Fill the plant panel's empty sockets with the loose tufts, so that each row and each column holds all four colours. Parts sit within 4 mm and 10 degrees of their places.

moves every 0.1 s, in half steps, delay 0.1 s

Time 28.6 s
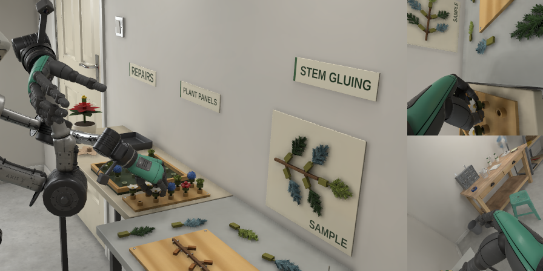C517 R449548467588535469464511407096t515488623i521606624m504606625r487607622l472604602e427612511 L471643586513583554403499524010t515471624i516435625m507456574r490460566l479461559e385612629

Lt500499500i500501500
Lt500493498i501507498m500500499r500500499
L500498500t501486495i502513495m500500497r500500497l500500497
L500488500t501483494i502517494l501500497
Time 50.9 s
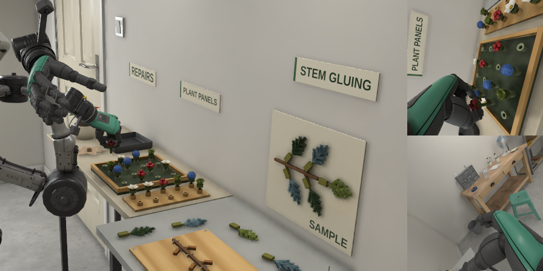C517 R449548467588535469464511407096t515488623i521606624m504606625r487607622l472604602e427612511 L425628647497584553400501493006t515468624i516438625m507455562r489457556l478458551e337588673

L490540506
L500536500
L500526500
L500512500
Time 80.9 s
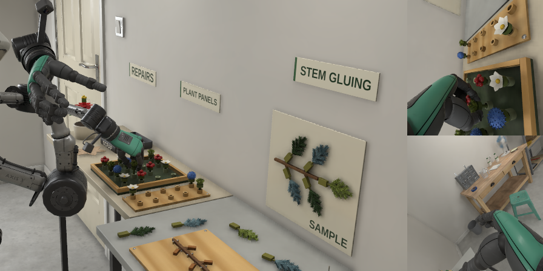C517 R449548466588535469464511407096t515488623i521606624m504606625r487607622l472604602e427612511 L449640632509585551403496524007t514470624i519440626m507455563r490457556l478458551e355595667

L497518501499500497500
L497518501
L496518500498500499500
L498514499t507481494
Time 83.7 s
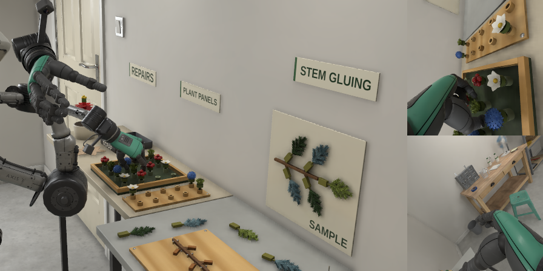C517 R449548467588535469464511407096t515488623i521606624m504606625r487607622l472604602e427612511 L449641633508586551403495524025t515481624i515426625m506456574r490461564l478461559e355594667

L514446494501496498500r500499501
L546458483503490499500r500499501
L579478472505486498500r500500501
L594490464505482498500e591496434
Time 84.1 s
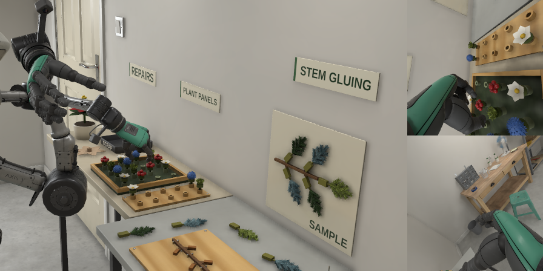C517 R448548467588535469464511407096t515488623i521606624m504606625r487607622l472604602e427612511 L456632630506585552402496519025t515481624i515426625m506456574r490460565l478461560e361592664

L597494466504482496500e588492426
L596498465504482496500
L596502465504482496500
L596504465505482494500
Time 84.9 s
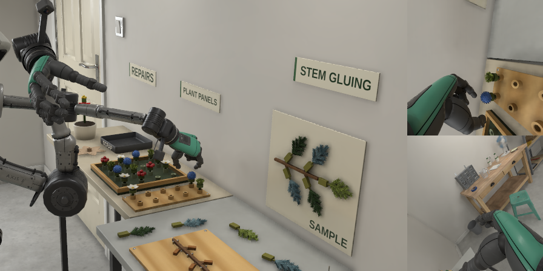C517 R449548466588536469464511408096t515488623i521606624m504606625r487607622l472604602e427612511 L494634617494582557400498493025t515481624i515426625m506456574r490460566l478461560e394590625

L510542498
L502536501
L499524502
L500510500
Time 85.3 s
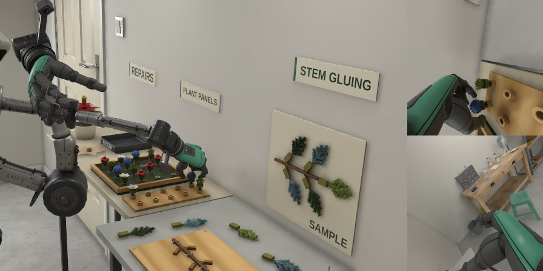C517 R449548467588535469464511407096t515488623i521606624m504606625r487607622l472604602e427612511 L496642616495581558400499492025t515481624i515426625m506456574r490460566l478461560e395593617

hold
hold
hold
L497502501t500495500i500504500
L497504501
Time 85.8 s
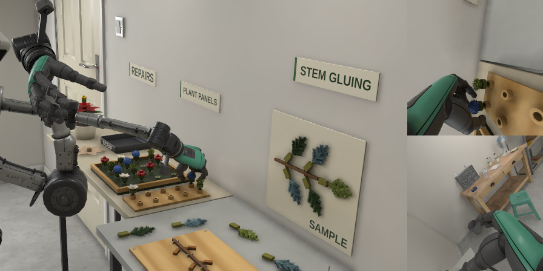C517 R449548467588535469464511407096t515488623i521606624m504606625r487607622l472604602e427612511 L496643616495581558400499492024t515481624i515426625m506456574r490460566l478461560e395594617

Lt500495500i500504500
L500502500t500496500i500504500
Lt500496500i500504500
Lt500496500i500504500
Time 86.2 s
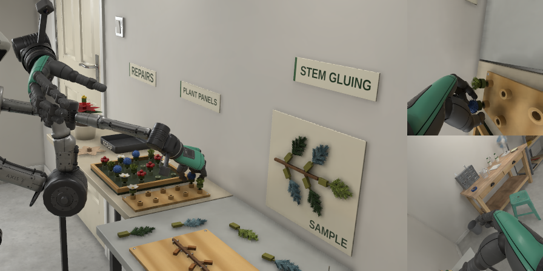C517 R449548467588535469464511407096t515488623i521606624m504606625r487607622l472604602e427612511 L496644617495581558400499492016t515474624i515430625m506456574r490460566l478461560e395595618

Lt500496500i500504500
Lt500496500i500504500
Lt500496500i500504500
Lt499496500i500504500
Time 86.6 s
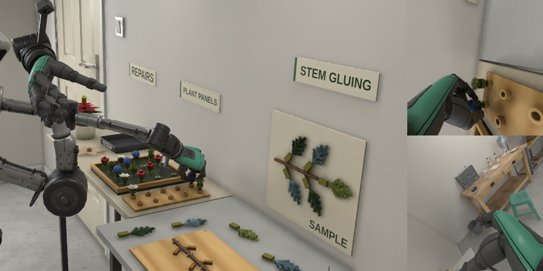C517 R449548467588535469464511407096t515488623i521606624m504606625r487607622l472604602e427612511 L496644616495581558400499492009t516470624i515435625m506456574r490460566l478461560e395595617

Lt499500500i500501500
Lt501494498i501506498l501500499
L500496500t502488496i502512496m500500497r500500497l501500497
L498486499t502483494i502516494
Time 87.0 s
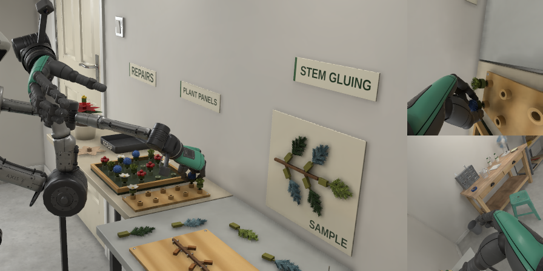C517 R449548467588535469464511407096t515488623i521606624m504606625r487607622l472604602e427612511 L496644616495581558400499492007t515468624i516436625m506456574r490460566l479461559e395595617

L498474499i502515495m500500497r500500497l501500497
L499456502i502515495m500500497r500500497l501500497e503474508
L497440505m500500497
L479438525m500500497r500500497l500500498
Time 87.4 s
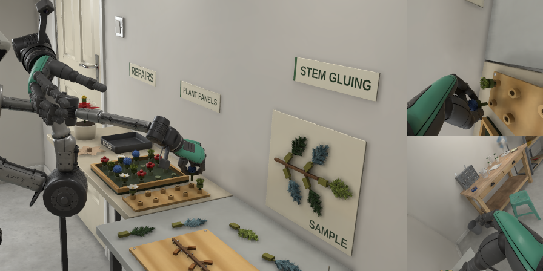C517 R449548467588535469464511407096t515488623i521606624m504606625r487607622l472604602e427612511 L496636617495581558400500492006t516467624i515437625m506456570r491460561l480461555e395592619

L459448551m500500497r499500497l500500498
L448468568
L445492571m500500497r500499498l500499498
L453514559
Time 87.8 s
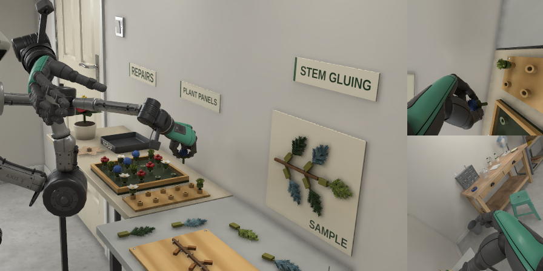C517 R449548467588535469464511407096t515488623i521606624m504606625r487607622l472604602e427612511 L487627627496581558400500493006t516467624i515437625m506456566r490461558l479461553e390588633

L464528545m500500497
L479538523m500499498r499499499l500499499e481510524
L494540508
L500532500
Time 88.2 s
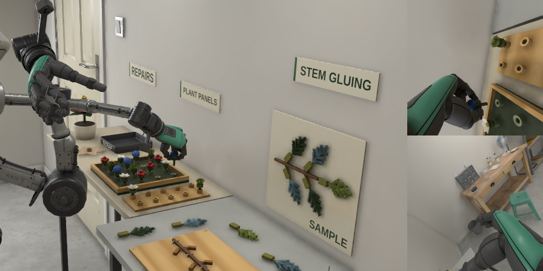C517 R449548467588535469464511407096t515488623i521606624m504606625r487607622l472604602e427612511 L481633635496581558400500493006t516467624i515437625m506455563r490459557l479459552e383591644

L500524500r500498499l500499499
L500510500
hold
hold
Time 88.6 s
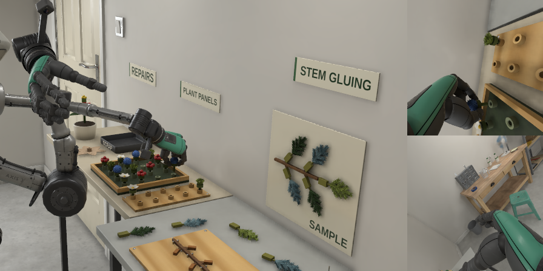C517 R449548467588535469464511407096t515488623i521606624m504606625r487607622l472604602e426612511 L481638635495581558400500492006t516467624i515437625m506455563r490458556l478458551e383593644

L498504499499500497500t501483494i503517494
L496508500t501482494i503518494
L496510500501500498500
L497508501
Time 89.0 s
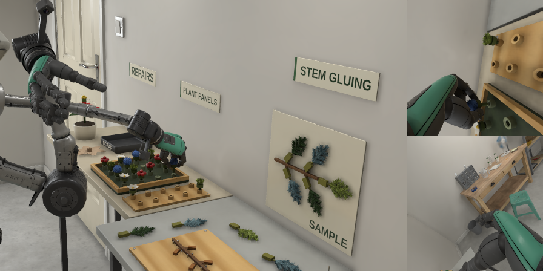C517 R449548467588535469464511407096t515488623i521606624m504606625r487607622l472604602e426612511 L480639635496582558400501492006t515467624i515437625m506455563r490457556l478458551e382594645

L500508500
L500508500
L498510499499500497500
L498510499
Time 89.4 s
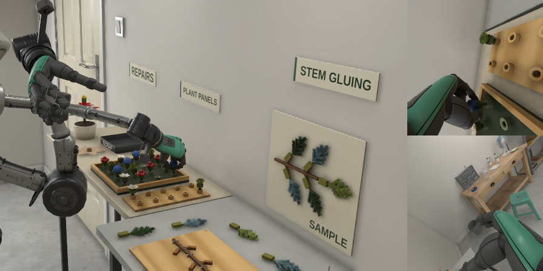C517 R449548466588535469464511407096t515488623i521606624m504606625r487607622l472604602e426612511 L480641635497581558400501492006t515467624i515437625m506455563r490457556l478458551e382595644

L498514499499500497500
L498516499501500498500
L498518499501500498500
L498520499t504482494
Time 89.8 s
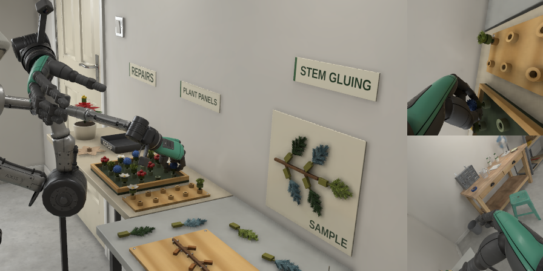C517 R448548466588535469464511407096t515488623i521606624m504606625r487607622l472604602e426612511 L480642635499581558400504492006t514467624i515437625m506455563r490457556l478458551e382596645

L498516499
hold
L500504500
L500500500500500504500
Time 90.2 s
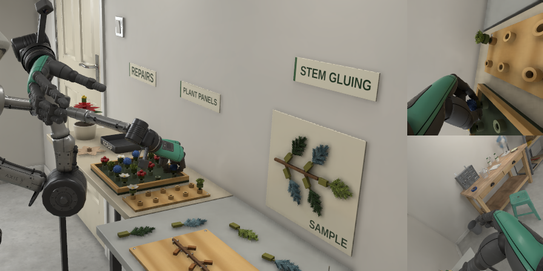C517 R448548466588535469464511407096t515488623i521606624m504606625r487607622l472604602e426612511 L480644635499581558400505492006t513467624i515437625m506455563r490457556l478458551e382597645

L499496502499500506500
L500496500
L500496500
hold
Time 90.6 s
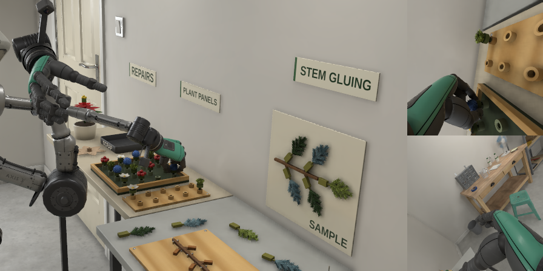C517 R449548467588536469464511407096t515488623i521606624m504606625r487607622l472604602e426612511 L480643635497581558400502492006t515467624i515437625m506455563r490457556l478458551e382596644

hold
Lt501491497i501509497
L498498499t499500500i500500501
Lt500501500i500499500
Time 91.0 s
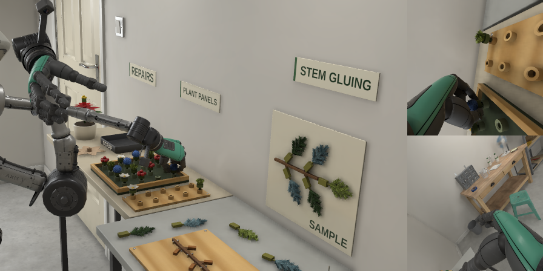C517 R449548467588535469464511407096t515488623i521606624m504606625r487607622l472604602e426612511 L480643635497581558400502492007t515468624i515437625m506455563r490457556l478458551e382596644

Lt500501500i500499500
L500500500t500502500i500499499
Lt500503500i500498500
L500498500t500510500i500491500m500502503r500500503l500501503
L500496500t500510500m500501506r500501504
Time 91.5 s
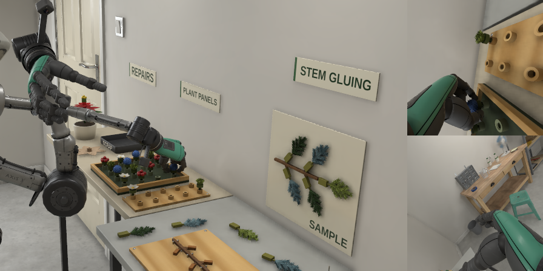C517 R449548467588535469464511407096t515488623i521606624m504606625r487607622l472604602e426612511 L480643635497581558400502492012t515471624i515433625m506455563r490457556l478458551e382596644

Li500494500m500502508r500502507l501502506
Lm500500506l500501504
Lm500500505r500500504l500500503
Lm500499503r500500502l500500502
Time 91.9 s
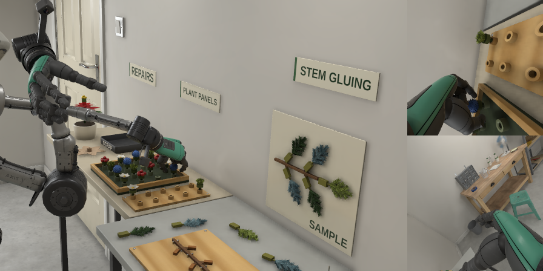C517 R449548467588535469464511407096t515488623i521606624m504606625r487607622l472604602e426612511 L480643635497581558400502492023t515480624i515426625m506457571r490459563l478460557e382596644

L498498499r500500502
L498486499m500500501
L501472498r500500502l501500501
L513458484499504502500
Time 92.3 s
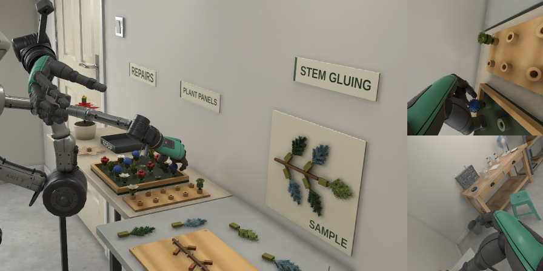C517 R449548467588535469464511407096t515488623i521606624m504606625r487607622l472604602e426612511 L480641635497581558400502492024t515480624i515426625m506457574r490459565l478460558e382596644

L525454463499510502500
L541462440499518502500l500501501e530476462
L553474421497524501500e538480445
L559484413497526501500e538488432
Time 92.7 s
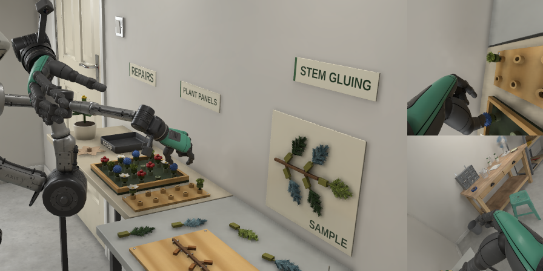C517 R449548467588535469464511407096t515488623i521606624m504606625r487607622l472604602e426612511 L487633626502582557400500502024t515480624i515426625m506457574r490459566l479461559e386592640

L560494416497524501500e535494426
L550512427497522501500e527500428
L540528442497518501500e518508437
L525540463498512499500
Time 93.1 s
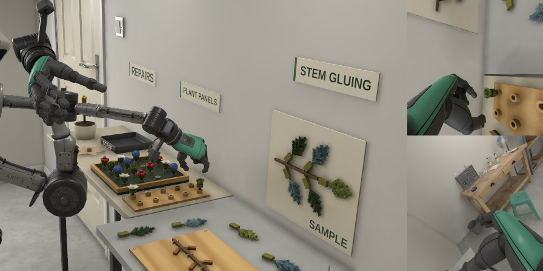C517 R449548466588535469464511408096t515488623i521606624m504606625r487607622l472604602e427612511 L500633609510583555402499519024t515480624i515426625m506457574r490459566l479461560e394590624

L511548483498506499500
L504538497
L500526500
L500512500
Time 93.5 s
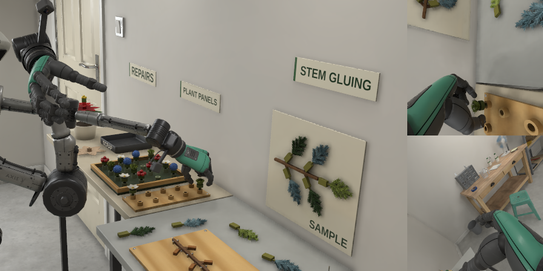C517 R449548467588536469464511407096t515488623i521606624m504606625r487607622l472604602e426612511 L502642605512584553403499523024t515480624i515426625m506457574r490459566l479461560e395593617

L500504500
hold
hold
Lt500498500i500503500
L500500500t500496500i500505500
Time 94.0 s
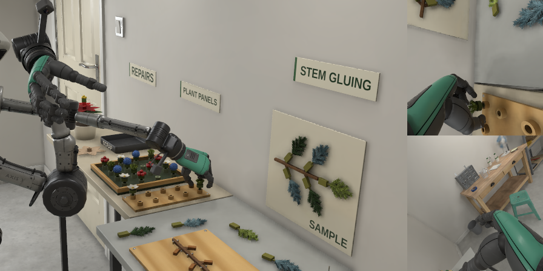C517 R449548467588535469464511407096t515488623i521606624m504606625r487607622l472604602e426612511 L502643605512584553403500523024t515480624i515426625m506457574r490459566l479461560e395594617

Lt500496500
L500500500t500496500i500505500
Lt500497500i500505500
Lt500497500i500505500
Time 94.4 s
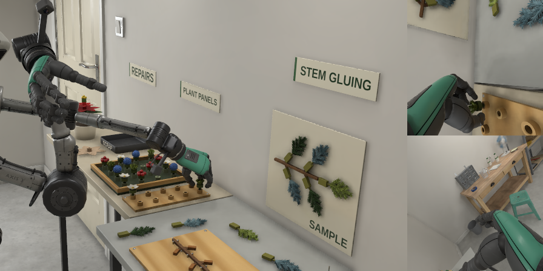C517 R449548466588535469464511407096t515488623i521606624m504606625r487607622l472604602e426612511 L503643605512584553403500523017t515476624i515431625m506457574r490459566l479461560e395594617

Lt500497500i500505500
Lt500497500i500505500
Lt500496500i500505500
Lt500496500i501505500
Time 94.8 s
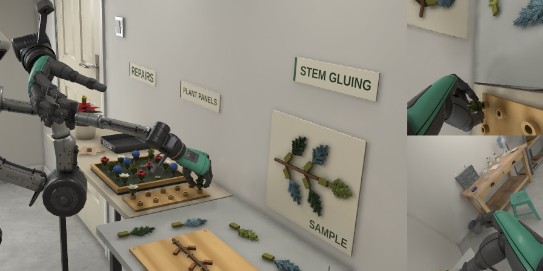C517 R449548467588535469464511407096t515488623i521606624m504606625r487607622l472604602e426612511 L503643605512584553403500523010t515472624i515437626m506457574r490459566l479461560e395594617

Lt500501500i500501500
Lt500495499i501507498r500500499l500500499
L500498500t501488496i502513495m500500497r500500497l501500497
L500486500t502483495i503517494
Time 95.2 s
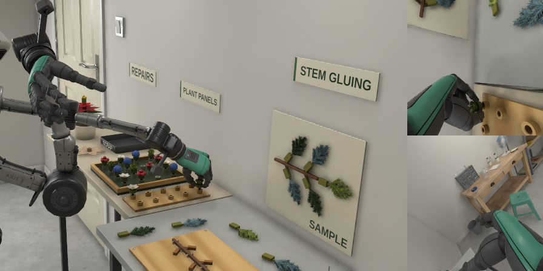C517 R449548466588535469464511407096t515488623i521606624m504606625r487607622l472604602e426612511 L503643605512584553403500523008t515472624i516439626m506457574r490459566l478461559e395594617

L497470501m500500497r500500497l501499497
L496450503t501483495i502516494m500500497r500500497l501499497
L489436508m500500497r500500497
L462442523m500500497r500500497l500500498
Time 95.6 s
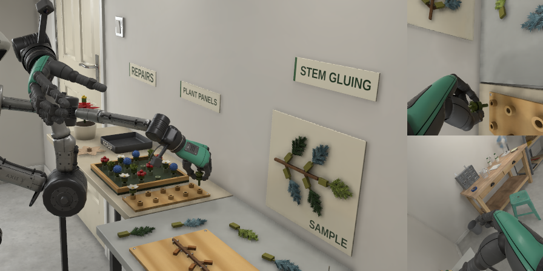C517 R449548467588535469464511407096t515488623i521606624m504606625r487607622l472604602e426612511 L502635606512584553403500523007t515471624i516440625m506457570r490459562l479460555e395592619

L433456545m500500497r500500497l500500498e465486601
L418472557
L411486561m500500497r500499497l500499498
L411500558
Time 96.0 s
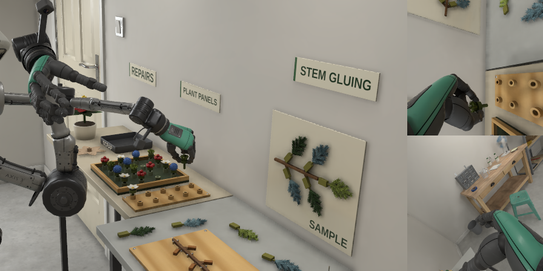C517 R449548467588535469464511407096t515488623i521606624m504606625r487607622l472604602e426612511 L488627615513583553403501523007t515470624i516440625m507456566r490460559l479460553e388589637

L416506556501500503500
L427514548t502483495m500499498r499499499l500499499
L441524538499500502500
L467536521e469508527
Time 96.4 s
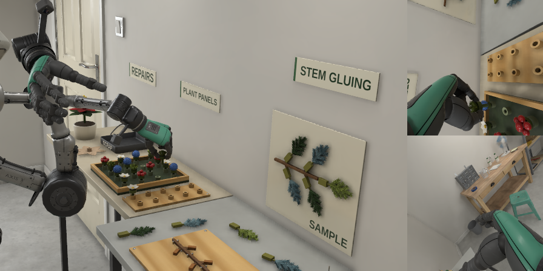C517 R449548467588535469464511407096t515488623i521606624m504606625r487607622l472604602e426612511 L471628626513583554403500523007t515470624i516440625m507456564r490458557l479459551e374591654

L489544508r500499499
L500536500
L501526498
hold
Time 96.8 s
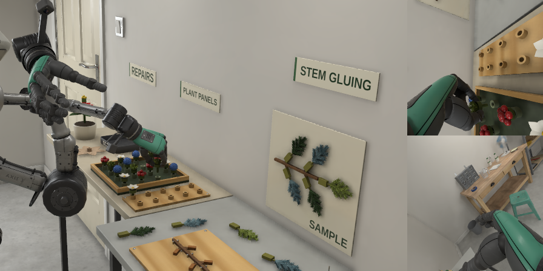C517 R449548467588536469464511407096t515488623i521606624m504606625r487607622l472604602e426612511 L468636628513583554403500523008t515470624i516440625m507455563r490457556l478458551e370594657

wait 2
L500500500
Lt503482495i503517494
L500504500497500501500t503481494i503518493
L500508500495500502500
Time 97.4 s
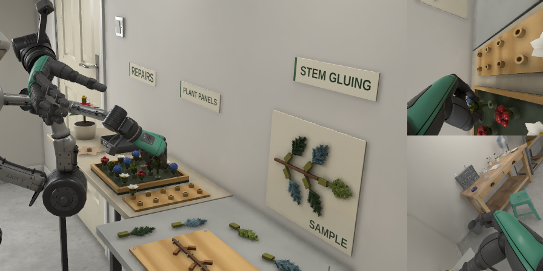C517 R449548467588535469464511407096t515488623i521606624m504606625r487607622l472604602e426612511 L468637628513583554403500523007t515470624i516440625m507455563r490457556l478458551e370595657

L500510500t502481494
L502508501
L500506500
L500508500
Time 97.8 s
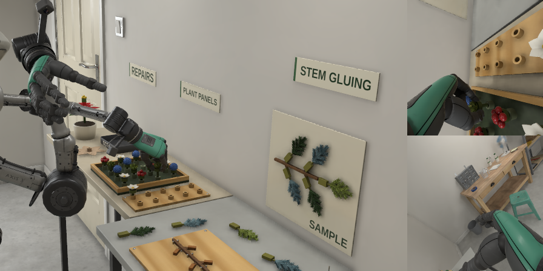C517 R449548467588535469464511407096t515488623i521606624m504606625r487607622l472604602e426612511 L469639628512585552403500523007t516470624i516440625m507455563r490457556l478458551e370595657

L498510499501500498500
L498512499499500497500
L498516499
L500518500499500497500
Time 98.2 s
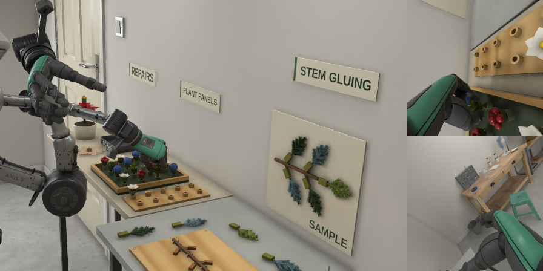C517 R448548466588535469464511407096t515488623i521606624m504606625r487607622l472604602e426612511 L468641627513585552403501523007t515470624i516440625m507455563r490457556l478458551e369596657

L500518500
L497518501
L497514501498500499500
hold
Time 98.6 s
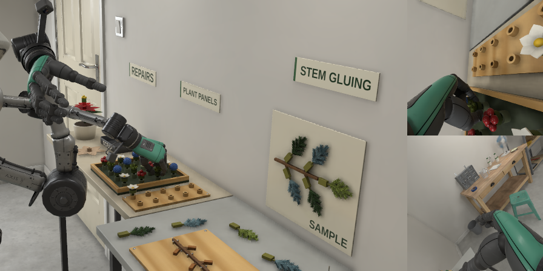C517 R448548466588535469464511407096t515488623i521606624m504606625r487607622l472604602e426612511 L468643627514585551403502523007t514470624i516440625m507455563r490457556l478458551e369598657

L500506500501500503500
L500502500502500505500
L501500503502500505500
L501496503500500504500t505481494i503519493
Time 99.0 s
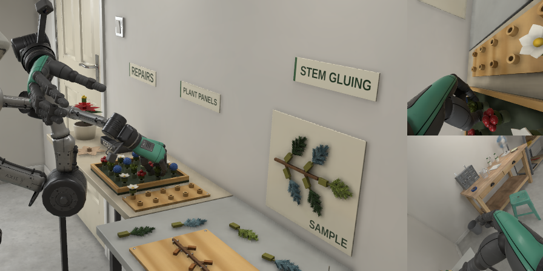C517 R449548467588535469464511407096t515488623i521606624m504606625r487607622l472604602e426612511 L468643627514585552403501523007t514470624i516440625m507455563r490457556l478458551e369598657

hold
hold
hold
Lt502490497i502510497
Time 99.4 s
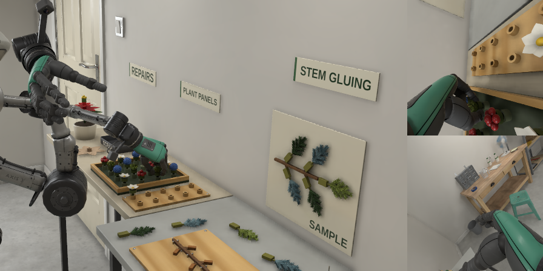C517 R449548467588535469464511407096t515488623i521606624m504606625r487607622l472604602e426612511 L469643628512585552403499523007t516470624i516440625m507455563r490457556l478458551e370597657

L498500499t499500500i500501500
Lt500501500i500499500
Lt500502500i500499500
L500500500i500498500
Lt500503500
L500498500t500508500i500490499m500500502r500500503l500500502
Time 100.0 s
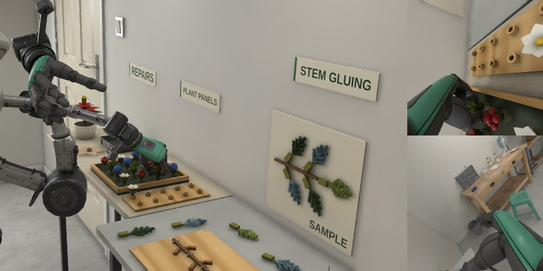C517 R449548467588535469464511407096t515488623i521606624m504606625r487607622l472604602e426612511 L468643628512585552403500523011t515473624i515437626m507455563r490457556l478458551e370597657

Lt500509500i500489499m500501507r500501504l500501503
Lt500506500m500500505r500502507l501502506
L500498500m500500506
Lm500500505r500499503l500500503
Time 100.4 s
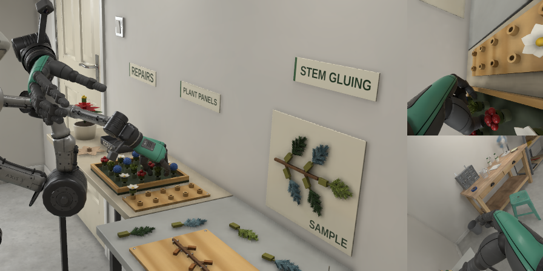C517 R449548467588535469464511407096t515488623i521606624m504606625r487607622l472604602e426612511 L468643628512585552403500523025t515481624i515426625m507456569r490459562l479460556e370597657

Lr500500502l500500502
L500498500m499500503r500500502l500500502
L498488499r500501502
L499476497m500500501
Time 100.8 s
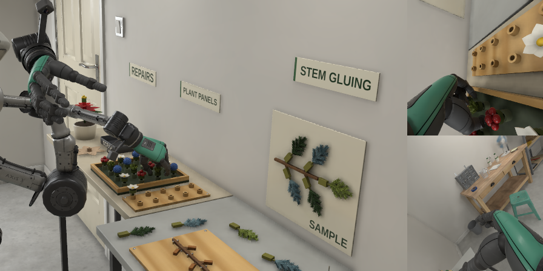C517 R449548467588535469464511407096t515488623i521606624m504606625r487607622l472604602e426612511 L469642628512585552403500523025t515481624i515426625m506456574r490459565l479460559e370597657

L495462488l500501501
L488454474e507478499
L478460449e514480494
L470470427
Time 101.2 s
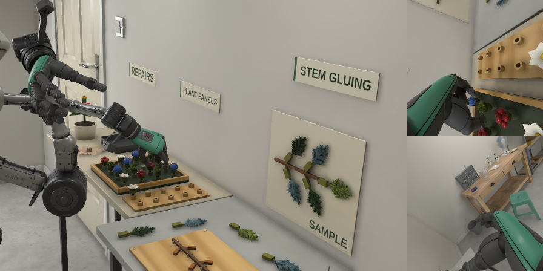C517 R449548467588535469464511407096t515488623i521606624m504606625r487607622l472604602e426612511 L467634624512585552403500523025t515481624i516426625m506456574r490460566l478461560e370594657

L462484414
L461492411
L462504414
L466512420
